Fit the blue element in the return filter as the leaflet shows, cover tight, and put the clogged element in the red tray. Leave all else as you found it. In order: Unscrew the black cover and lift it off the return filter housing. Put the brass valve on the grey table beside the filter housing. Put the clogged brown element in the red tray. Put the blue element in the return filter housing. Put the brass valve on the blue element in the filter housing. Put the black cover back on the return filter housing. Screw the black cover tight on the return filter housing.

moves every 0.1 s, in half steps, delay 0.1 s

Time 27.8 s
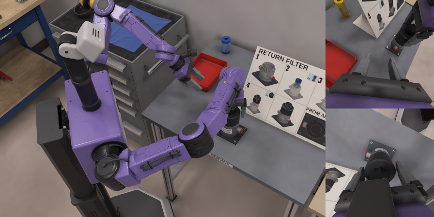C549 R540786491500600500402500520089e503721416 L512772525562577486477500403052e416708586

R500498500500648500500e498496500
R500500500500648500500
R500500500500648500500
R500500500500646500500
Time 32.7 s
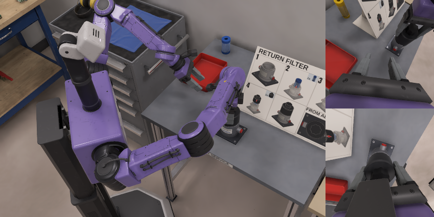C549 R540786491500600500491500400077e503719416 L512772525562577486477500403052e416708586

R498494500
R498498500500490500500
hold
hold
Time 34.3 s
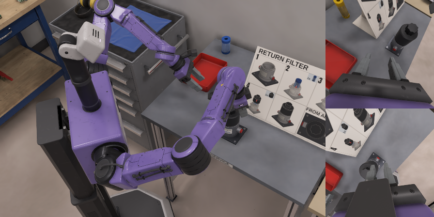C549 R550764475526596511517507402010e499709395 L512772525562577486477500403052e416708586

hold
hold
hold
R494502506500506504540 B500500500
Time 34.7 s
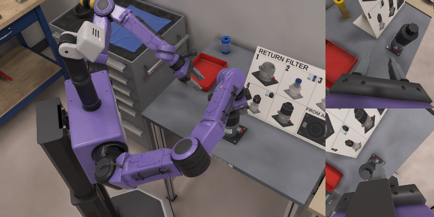C549 R550764475527595512517507402000e499709393 L512772525562577485477500403052e416708586

R489504517497512510540
R480508531497522516540
R475512540494528522540
R471514546494534526540
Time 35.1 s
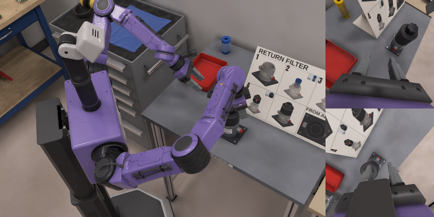C549 R549764478523597509510507401062e499709396 L512772525562577486477500403052e416708585

R468516548494536526518
R466518550494536528500
R466524550494536526500
R469542544496532524500
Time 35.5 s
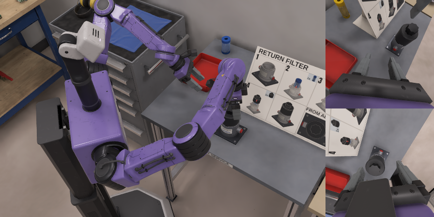C549 R543767486509600502488503401094e500710410 L512772525562577486477500403052e416708585

R475560536497526520500
R482576525499518514500
R491584513
R496580504
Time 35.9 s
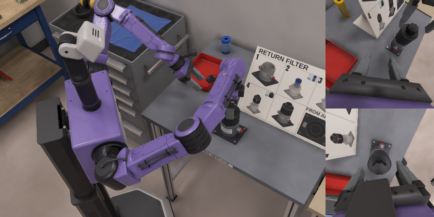C549 R540778491500600500477500403094e502716416 L512772525562577486477500403052e416708586

R498566500
R500542500
R500522500
hold
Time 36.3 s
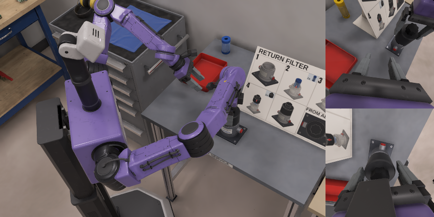C549 R540786491500600500476500403094e503719416 L512772525562577486477500403052e416708586

hold
hold
R500500500500500500460
R500500500500500500460
R500500500500500500460
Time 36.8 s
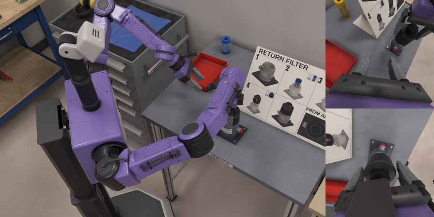C549 R540786491500600500476500403082e503720416 L512772525562577486477500403052e416708586

R500500500498500500490
R500500500498500500490
R500500500498500500490
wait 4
R500498500500478500500
R500496500500454500500
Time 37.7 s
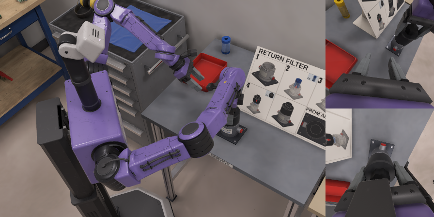C549 R540786491500600500476500403079e503720416 L512772525562577486477500403052e416708586

R500494500500434500500
R500492500500422500500
R500492500500436498500
hold
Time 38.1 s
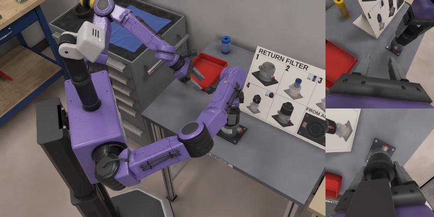C549 R540786491500600500503500400078e503720416 L512772525562577486477500403052e416708586

hold
R498496500500488500500
hold
hold
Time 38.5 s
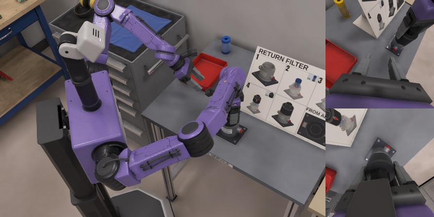C549 R540786491500600500514500401077e503719416 L512772525562577486477500403052e416708586

hold
R500470500
R500440498
R505398492502496496500
R511364481505500488500
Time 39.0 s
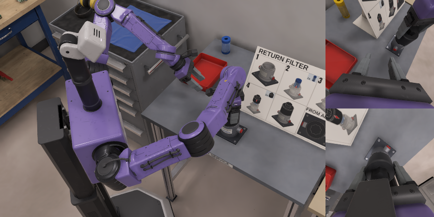C549 R540784491499600500517500401077e503719416 L513773525562577486477500403052e416708586

R494496500502500500490
hold
hold
hold
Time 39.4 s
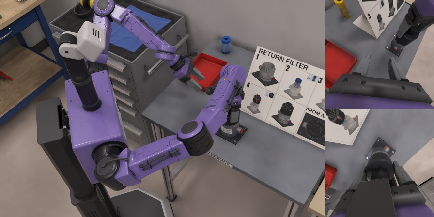C549 R540783491500600501517501401076e503718416 L512772525562577486477500403052e416708586

hold
R496502498498494502500
R496496498500488500500
R496492498500482500500
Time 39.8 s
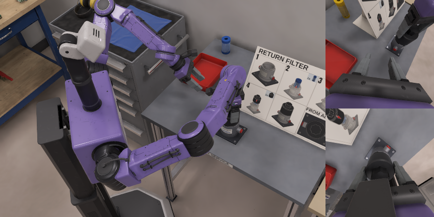C549 R540784491499600500519500402076e503719416 L513773525562577486477500403052e416708586

R496490500500480500500
R496490500500480502500
R496490500500478502500
R498490500500478500500
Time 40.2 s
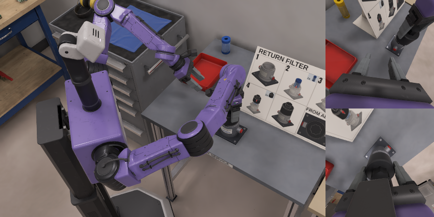C549 R540783491499600500528501404076e503718416 L512772525562577486477500403052e416708586

R500490500500480500500
R500492498500486500500
R500496498500492500500
R500496498
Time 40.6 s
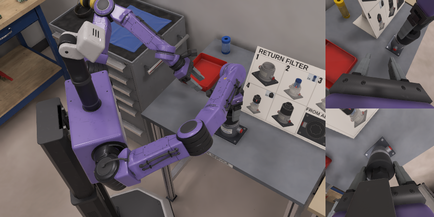C549 R540781491499600500538501407076e502718416 L512772525562577486477500403052e416708586

hold
hold
hold
R498484500
R498470500
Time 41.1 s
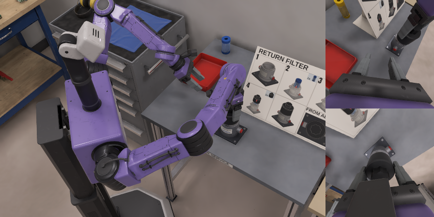C549 R540781491499600500538501408076e502718416 L512772525562577486477500403052e416708586

R498456500
R498450500
R500438500500508500500
R502430496500516498500
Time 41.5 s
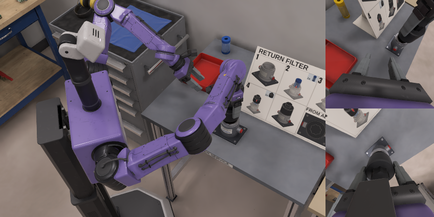C549 R540775491499600500538501408076e501715416 L512772525562577486477500403052e416708586

R513426481505524490500
R525430460509526481500
R541448439516524469500
R550468421519518463500 L502498494
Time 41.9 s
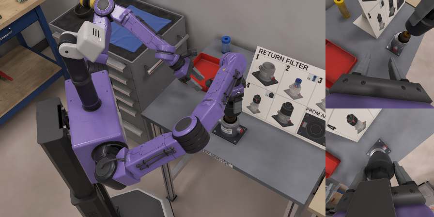C549 R543764486507600504526502403076e500709410 L512772525562577485477500403052e416708586

R555486414521512457500 L516498477
R557492412521510455500 L533496456
R557496412521508455500 L555496428
R557494412521508455500 L575494405
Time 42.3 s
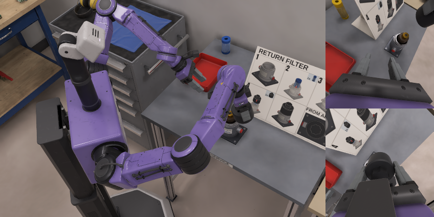C549 R551762475527595512521506402076e499708395 L515772522562577486477500403052e419707584

R553494414521508457500 L587494388
R550496418519508459500 L593492379
R539494433516506467500 L591496376
R530494448512504475500 L585502384498500498500
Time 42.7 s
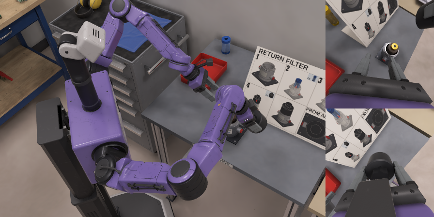C549 R559762462548585521519513403076e495711377 L528771506562577486478500403052e436701572

R518496469507502484500 L567516409
R509498485503502490500 L545528437
L525526466
hold
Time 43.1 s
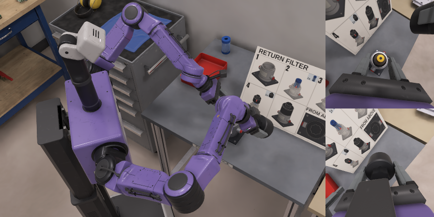C549 R563762457556579523519515403076e493714370 L538774492562577486478500402052e451701559

hold
hold
hold
hold
hold
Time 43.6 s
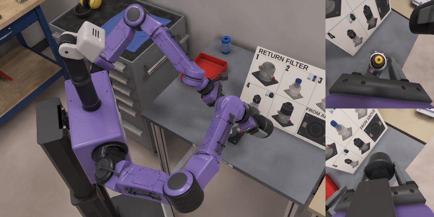C549 R562762457557579523519515403076e493714370 L539775491563577486478500403052e453702557

hold
hold
hold
L498498502
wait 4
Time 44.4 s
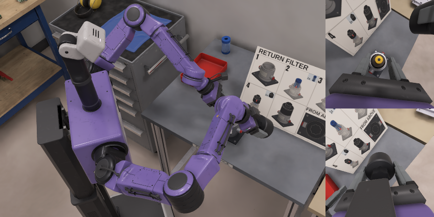C549 R562762457557579523519515403076e493714370 L539775491563577486478500403052e453702557

L506516498
L514532497500498500500
L518544495
R500498500 L520542496
L514532497
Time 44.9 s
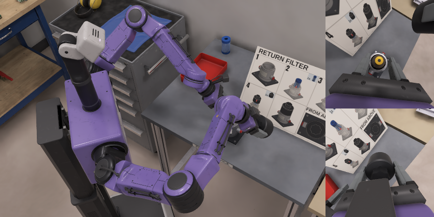C549 R562762457557579523519515403076e493714370 L541779491563577486478500402052e456705556

hold
hold
hold
hold
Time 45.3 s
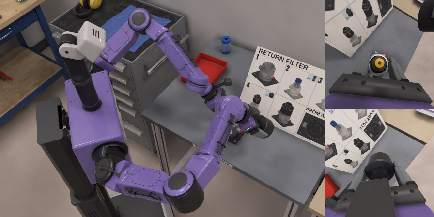C549 R563762457557579523519515403076e493714370 L543783490563577486479500402052e457706555

L500500500500500500460
L500500500500500500460
L498498500500500500460
hold
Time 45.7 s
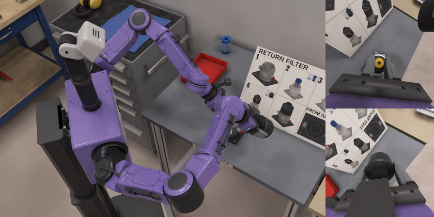C549 R562762457557579523519515403076e493714370 L543783490563577486479500402027e457706555

hold
hold
L500474500
L496448502
L477418508
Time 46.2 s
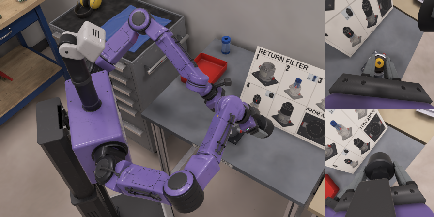C549 R563762457557579523519515403076e493714370 L542782490563577486479500402027e457706555

L453406517
L422422526500498500500
L397456534500496500500e420460548
L393514538
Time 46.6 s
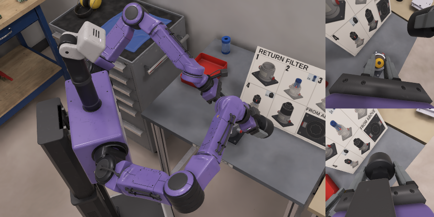C549 R563762457557579523519515403076e493714370 L537770492563576486479500402027e450700559

L403564535
L424606526500496502500
L445630518
L463640511
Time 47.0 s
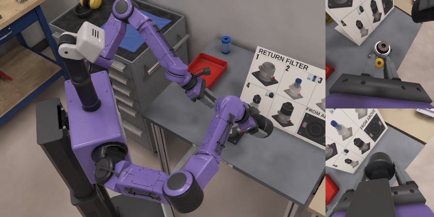C549 R562761457557579523519515403076e493714370 L523775498564576487480500402027e442699566

L475640506
L484624503
L490604501
L494576500
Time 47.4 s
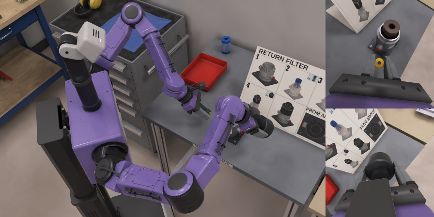C549 R563762457557579523519515403076e493714370 L518796499563577488482500402027e449707567

L496554500
L498532500
L498516500500500500525
hold
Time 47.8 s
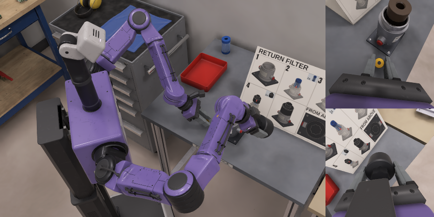C549 R563762457557579523519515403076e493714370 L518806499563577488481500402027e453714566

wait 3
L500500500
hold
hold
L500476500
L500448500
